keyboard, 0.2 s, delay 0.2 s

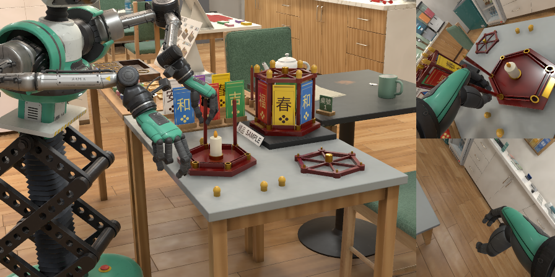R -99 484 1242, 1 100 -1, 77 -2 -64, 50, tips 15 14 124, 24 79 125, 6 80 125, -10 40 66, -22 39 59. L -28 523 1755, 0 100 2, -99 -1 16, 2, tips 15 -39 124, 24 -59 126, 6 -52 125, -10 -42 58, -21 -41 52. Base. Camera 1398, -1 32 95, 100 3 0

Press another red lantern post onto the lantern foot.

L> f8 x2 thumb 0 -2 -1 middle 0 2 0
